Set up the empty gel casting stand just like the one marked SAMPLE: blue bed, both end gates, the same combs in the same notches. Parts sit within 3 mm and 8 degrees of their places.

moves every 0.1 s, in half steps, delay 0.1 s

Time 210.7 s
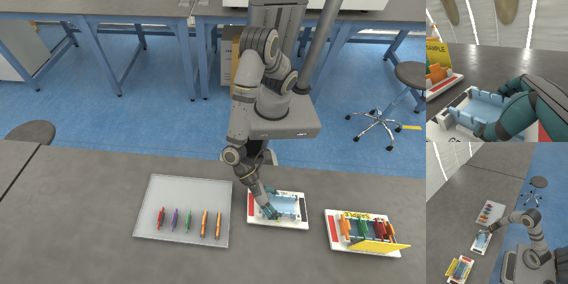C554 R546672313571570491493494400055t517505604i517573606m503573605e528580387

Rt500498500m501497499
Rt500498500i500501500m501498499
Rt500498500i500502500m501501500
Rt500498500i500503500m500502500
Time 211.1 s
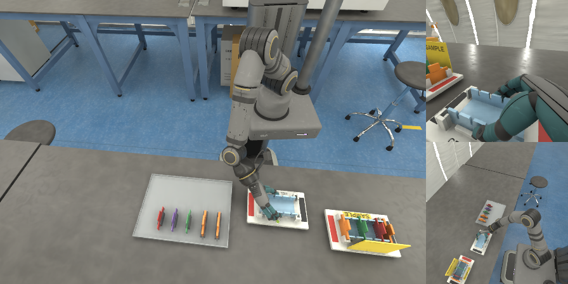C554 R546672313571570491493494400057t517502604i517573606m504571605e528580387

R500500500t499495500i500505500m500507500
Rt498492500i500508500m500509500
Rt497495500
Rt497499500
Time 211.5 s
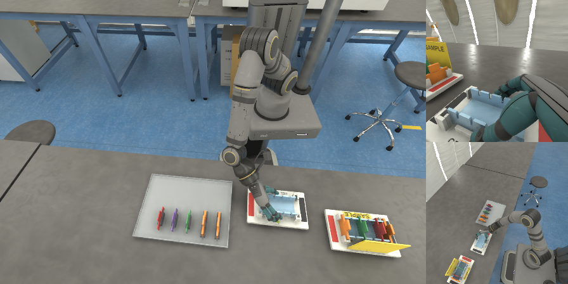C554 R546672313571570491493494400071t515496604i517580606m504579605e528580387

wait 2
R498496499t500501500
R498480499
R498460499
R494440500
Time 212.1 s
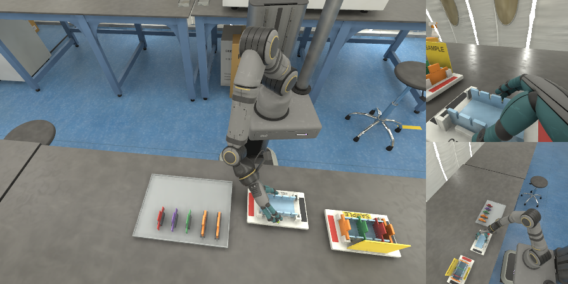C554 R546671313571570491493494400073t513497604i517582606m504581605e528580388

R492432501
R492446501
R494468500
hold
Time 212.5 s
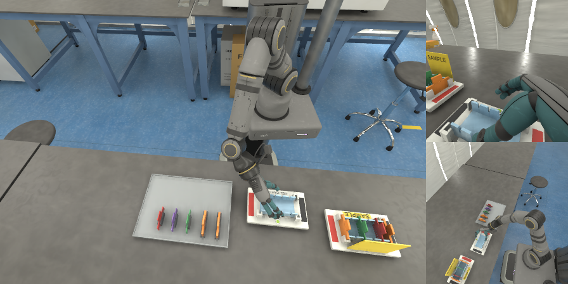C554 R545662313571570491493494400072t513497604i517582606m504581605e532575392

hold
hold
hold
R494498498503506503500t500508500i500496499m500494500
R487496494508512507500t500513500i500490499m500488500
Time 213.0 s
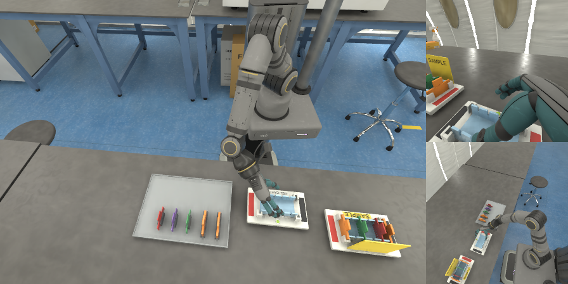C554 R545660313571570491493494400072t513497604i517582606m504581605e533574392

R478494489515522510500t499514500i500489499m500488500
R471492485519530511500t499513500i500488500m500488500
R463492484521538513500t500512500i500487500m500488500
R459490483519542511500t500511500i500488500m500488500
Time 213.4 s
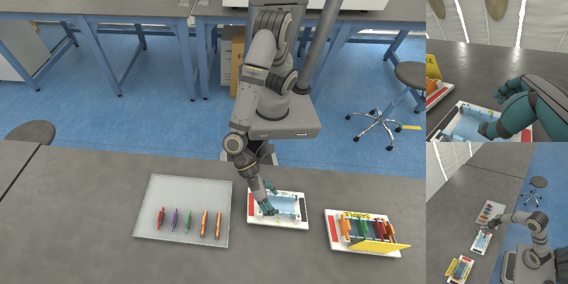C554 R541660312566574488482501402042t512513604i517568605m504566605e536573394

R456492486516544512500t500509500i501489500m500493500
R455492485515546510500t500502500i500498500m500499500
R456492486513546509500t500499500i500500501m500498500
R454494486512548508500t500501500i500499500m500499500
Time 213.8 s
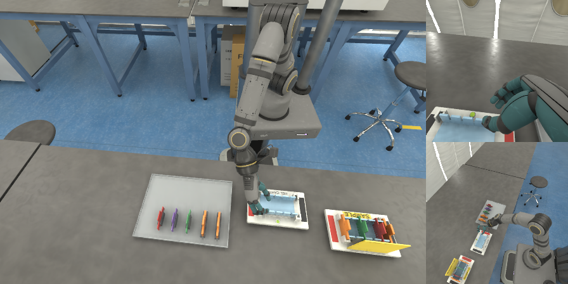C554 R534659309558579481459508409024t513521604i518558605m504558605e540570396

R454496489509548508500t501506499i500495499m500498499
R453496491506548508500t500501500i500497500m500498500
R454496492505548507500t500502500i500499500m500499500
R454498492503550505500t500507499i500496499m500497500
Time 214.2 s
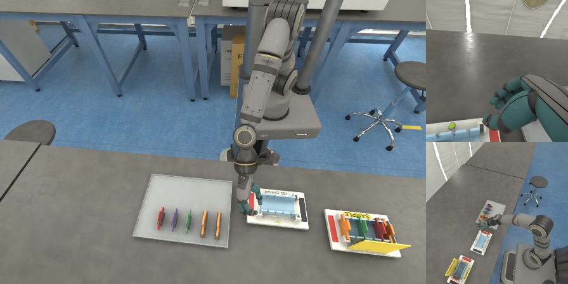C554 R527658307549582471436511424019t513524604i518555605m504556605e543569397

R456500493499548504500t500501500i500499500m499500500
R456502493499548504500t500505499i500496499m500498500e478504510
R454502498496548505500t500497501i500502501m500500501e455508519
R455502500495548503500e450510518
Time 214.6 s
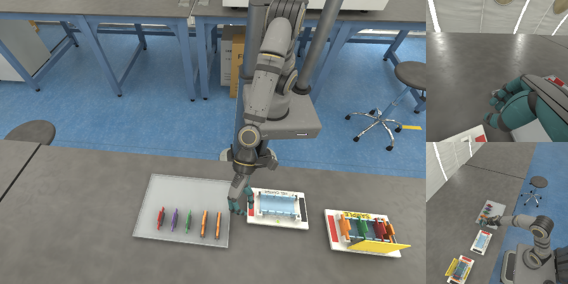C554 R519658306538583459418509443013t513527604i518552605m503554605e544568398

R456498499490548502500
R457498497486548504500
R459500499486546504500
R459504502483546504500
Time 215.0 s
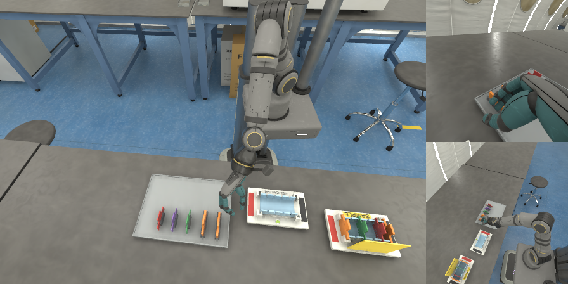C554 R512659306524582448406506466017t513525605i518555606m504555606e537570400

R461506503482546503500
R462508504479546503500
R466508505479544503500
R468510507478542504500
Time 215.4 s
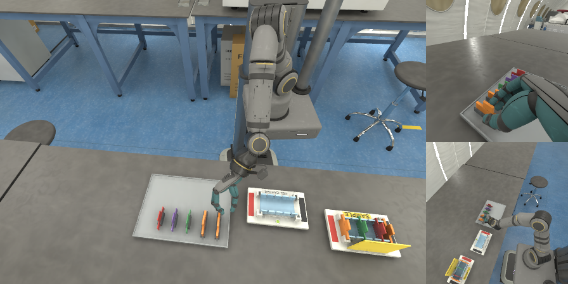C554 R505659306508576436401502490018t513524605i518555606m504554606e534572398

R475508508479536503500
R481508507482528503500
R488506505487518502500
R493504502493510502500
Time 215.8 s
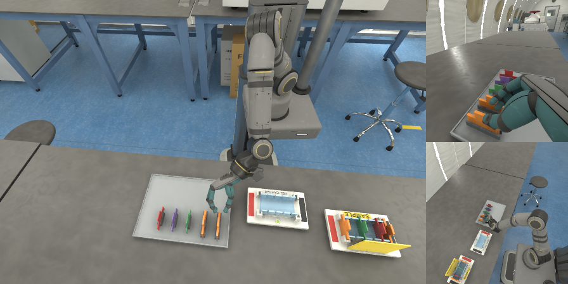C554 R501660307494569427400500508018t513524605i518555606m504554606e531574395

hold
hold
R500500500
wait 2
R498510493
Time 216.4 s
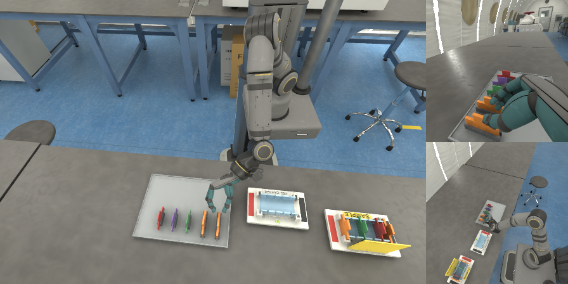C554 R500661307491567426401500511018t513524605i518555606m504554606e531575394

R497522485e476520482
R497534473e468532473
R496538468e468538467
R498536469e472536468
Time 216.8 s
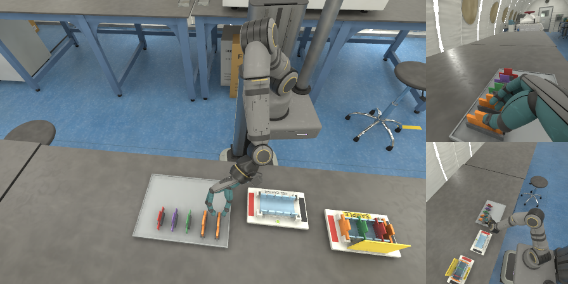C554 R500664304492567426401500511018t513524605i518555606m504554606e528577392

R497530473
R497520482
hold
hold
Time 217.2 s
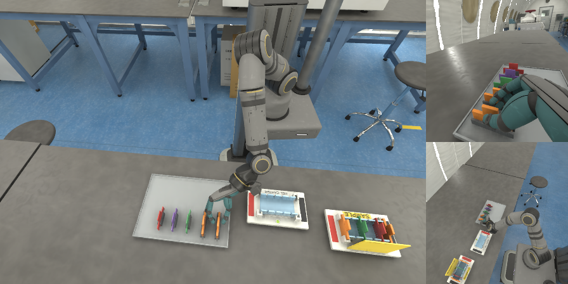C554 R499669301492567426401500511018t513524605i518555606m504554606e524582387

hold
hold
Rt500503500i501498500m500496499
hold
Rt500504500
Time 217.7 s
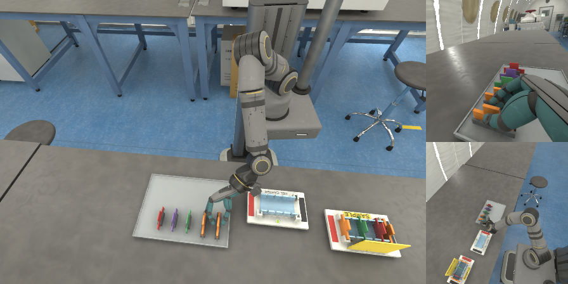C554 R499669300492567426401500511015t513526605i518554606m504553605e524583387

Rt500504500i500498500m500497499
Rt500505500i500498500m500497499
Rt500505499i500497499m500497499
Rt501506499i500497499m500497499
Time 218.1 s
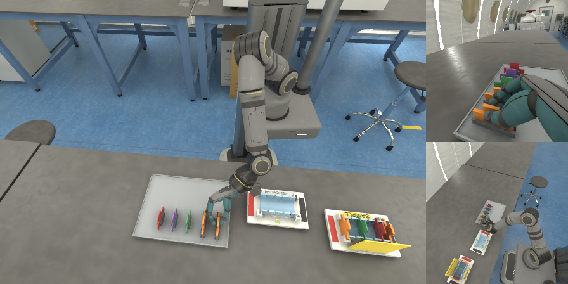C554 R499669300492567426401500511007t513531605i518551606m504549604e524583387

Rt501505499i500497500m500497500
Rt501506499
Rt500507498i499498500
Rt500507498i499496499m500496498
Rt500508498
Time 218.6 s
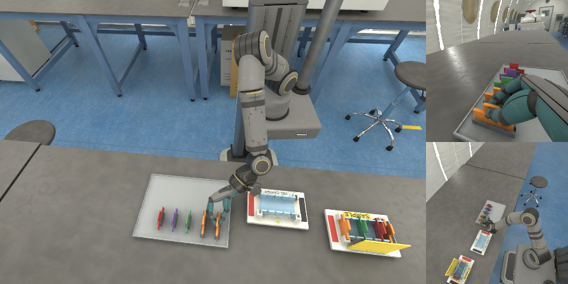C554 R499669300492567426401500511003t513533605i518549606m504548605e524583387

hold
Rt499508497
R501496498
R501478498
R501456498
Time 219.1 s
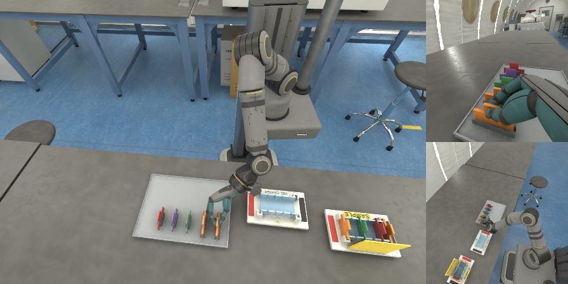C554 R499669300492567426401500511002t513534604i518549606m503548605e524583387

R504430501
R513416503
R540416508
R570430513
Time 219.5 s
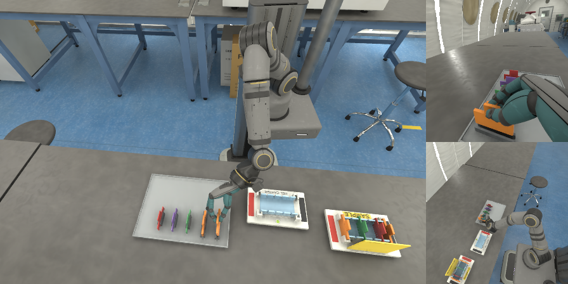C554 R500660300492567426401500511002t512534604i518549606m503548605e528578391

R602454519
R622476524e552474516
R632490527e544482507
R637498528e540488500
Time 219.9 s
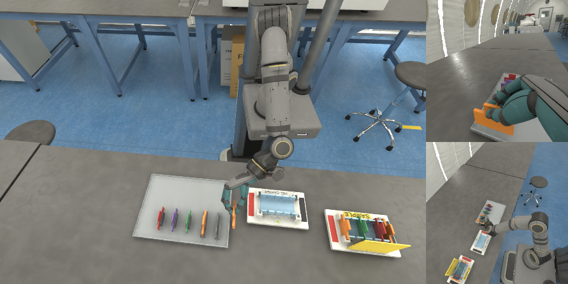C554 R513651303492567426401500511002t512534604i518549606m503548605e538571395

R638500530e538494493
R638500530e533498486
R638500530
R637502528
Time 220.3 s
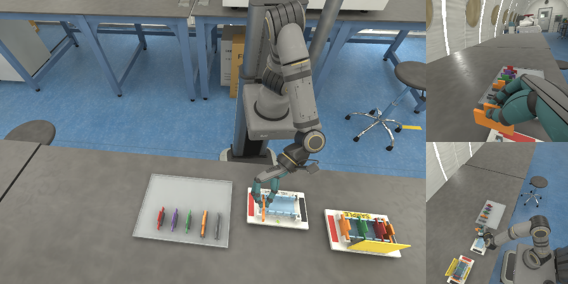C554 R535651307491567426401500511002t512534604i518549606m503548605e544570395

R631506526
R618514523
R585526518
R551536512
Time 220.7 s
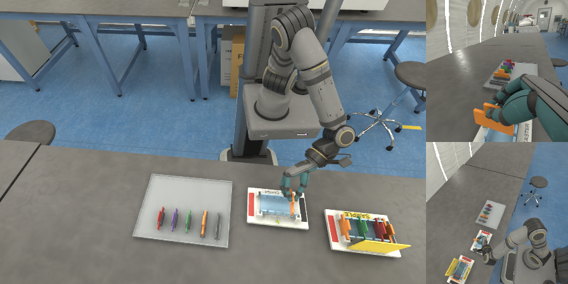C554 R556652312491567426401500511002t513534604i518549606m503548605e548571390

R522530506
hold
hold
hold
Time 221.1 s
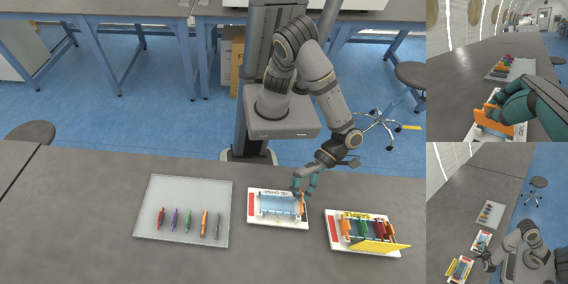C554 R562656313491567426401500512002t513534604i518549606m503548605e549574384

hold
R498500499
hold
hold
R497500497
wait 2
R498498499
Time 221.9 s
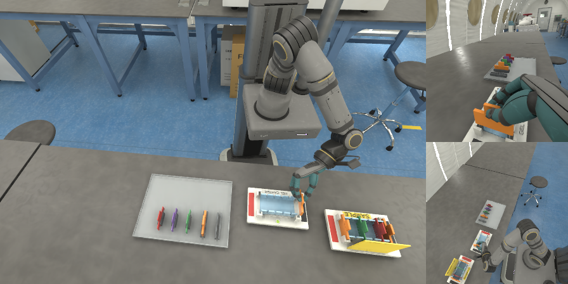C554 R562657313492567426401500511002t513534604i518549606m503548605e549574383

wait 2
R503504500498500511500
R506508500499500520500
R506512500499500520500
R503514500
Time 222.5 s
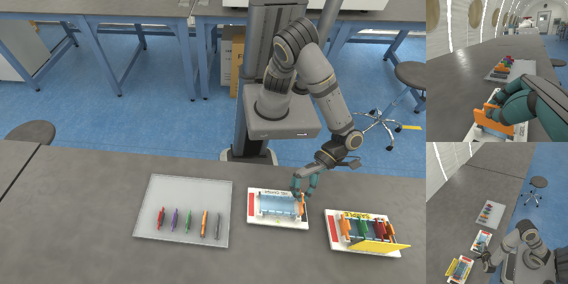C554 R562657313490566426401497511002t513534604i518549606m503548605e550576382

R500514500
R498512499
hold
hold
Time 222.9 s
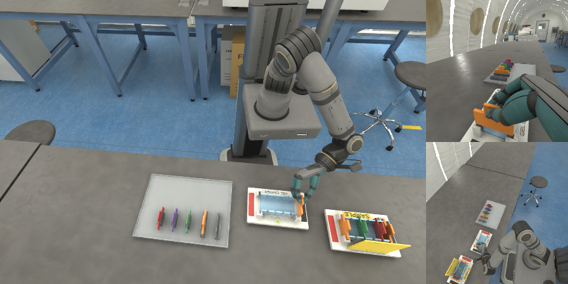C554 R563659313485565426401490512002t513534604i518549606m503548605e551578378

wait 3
R499500502
R499502502
R499504502
R498506499
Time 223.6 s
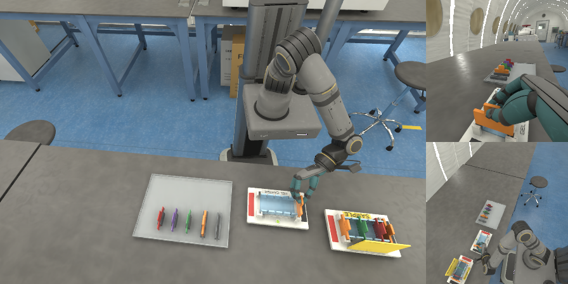C554 R563660313485565426401490511002t513534604i518549606m503548605e551578378

R498508499
hold
hold
hold
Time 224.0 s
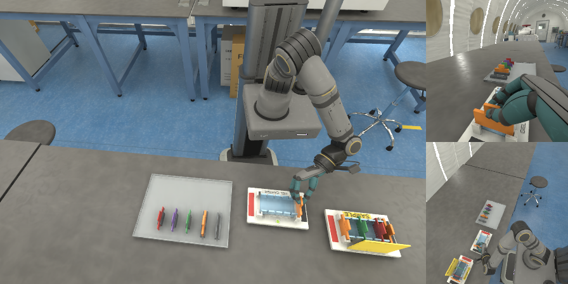C554 R563661313485565426401490511002t513534604i518549606m503548605e551579377

hold
R500506500e495510490
R500512500
R498520499
R498522499499500502500
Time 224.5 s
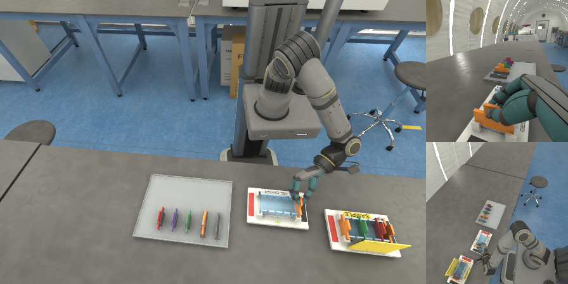C554 R563662313485565426401490512002t513534604i518549606m503548605e550580376

R498524499
R499520502
hold
hold
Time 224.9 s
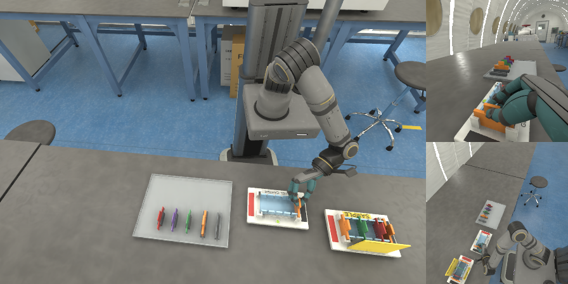C554 R563666313484565425401490512002t513534604i518549606m503548605e550582373

hold
R498500499
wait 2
Rt500501499i500498499m500498499
Rt499500500i500499500m500499500
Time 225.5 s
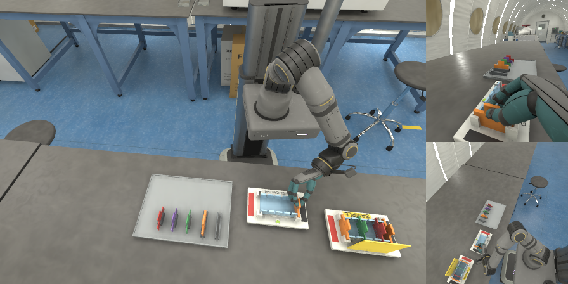C554 R563666313484565425401490512002t513534604i518549606m503548605e550583372

Rt500499500i500501500m500501500
Rt500499500i500502500m500502500
Rt500499500i500503500m500503500
Rt500498500i500504500m500503500
Rt500493500i500504500m500505500
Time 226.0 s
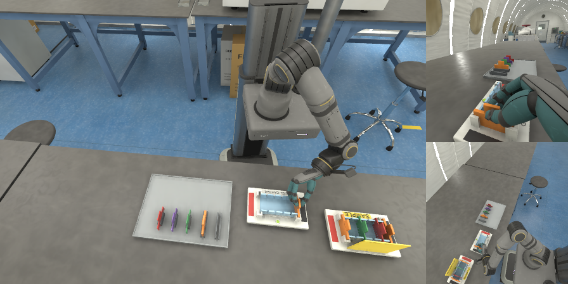C554 R563666313484565425401490512006t512531605i518551606m503550605e550583372

Rm500503501
Ri500501500
hold
hold
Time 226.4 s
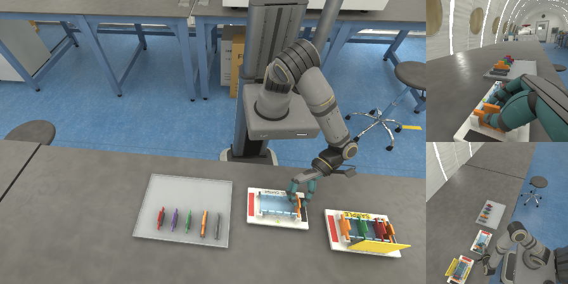C554 R563666313484565425401490512016t512525605i518554606m503554605e550583372

hold
R500490503
R501472508
R493452515
R476434516
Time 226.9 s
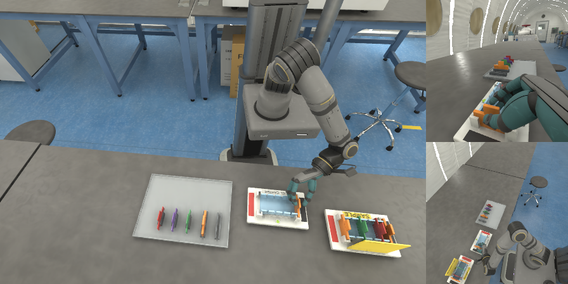C554 R563665313484565425401490512017t512525605i518554606m503554606e550582374

R444440510
R406458501501502498500
R376480493501502496500
R358494491502500494500e472472566
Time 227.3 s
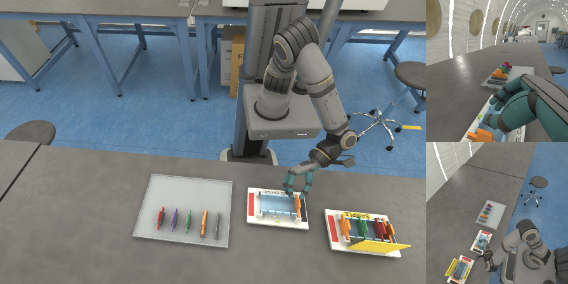C554 R556656315485565425401490512017t512525605i518554606m503554606e549574384

R350500490501500493500
R349500488501500493500
R349500488501500493500
R349500488501500493500
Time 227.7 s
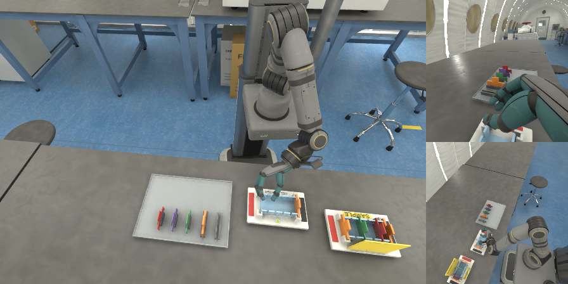C554 R534655313487566426401494512017t512525605i518554606m503554606e545570394

R349500488501500493500
R349500488501500493500
R352504488501500493500e447514510
R360508488
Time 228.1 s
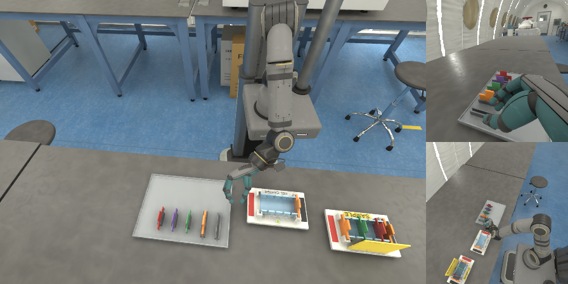C554 R510655311490567426401498512017t512525605i518554606m503554606e540570398

R384518487
R422532486
R458534487
hold
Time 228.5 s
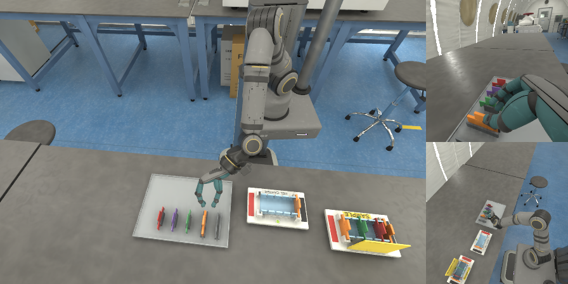C554 R491658309491567427401500512017t512525605i518554606m503554606e531573397

R494512495
hold
hold
hold
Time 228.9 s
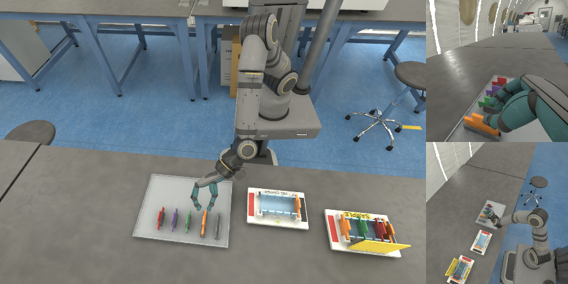C554 R489661308491567426401500512017t512525605i518554606m503554606e528576395

hold
hold
hold
R503500500
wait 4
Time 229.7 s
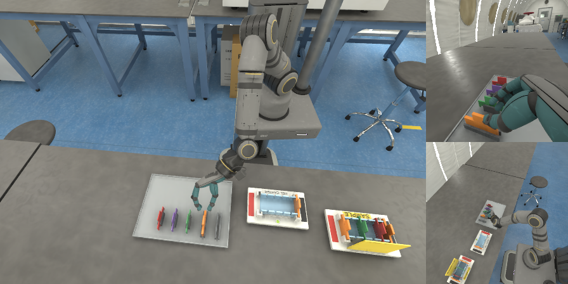C554 R489661308491567426401500512017t512525605i518554606m503554606e528576395

R499510492m500501500
R497520482
R498532472
R496538468
R495536469
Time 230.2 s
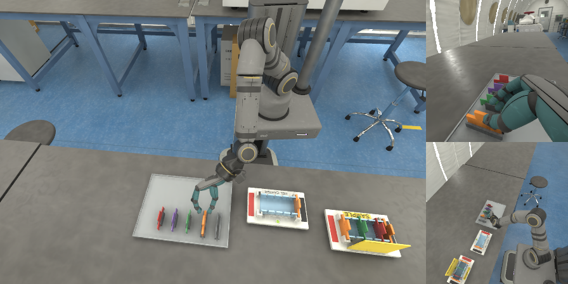C554 R489663306491567426401500512017t512525605i518554606m503555606e526578393

R497530473
hold
hold
hold
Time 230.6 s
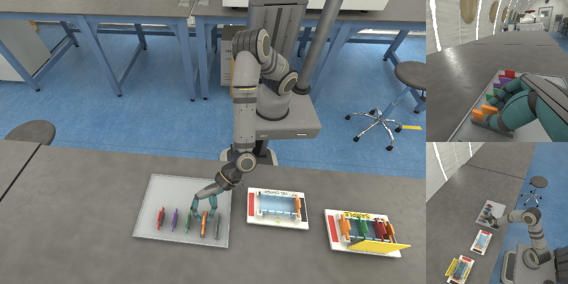C554 R489669302491567426401500512017t512525605i518554606m503555606e523582389

hold
Rt500503500i500498500m500498500
Rm500497499
Rt500503500m500497499
Rt500504500i500497500m500496499
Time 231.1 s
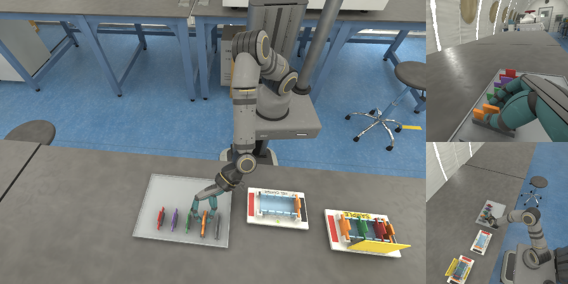C554 R489669302491567426401500512014t512526605i518553606m503553605e523583388

Rt501504500
Rt501504500i500497500m500497500
Rt501505499i500496499m500497499
Rt501506499i500496499m500497499
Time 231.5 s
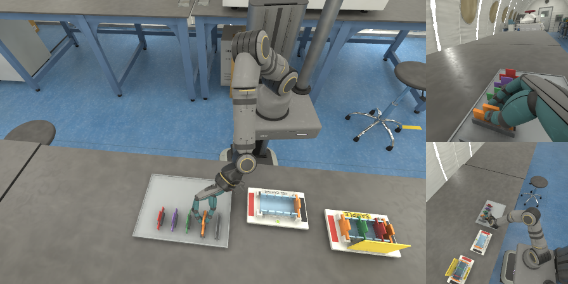C554 R489669302491567426401500512007t513531605i518550606m503549605e523583388

Rt501506499i500495499m500496499
Rt500506499i500495499m501496499
Rt500507498
Rt500508498m501496498
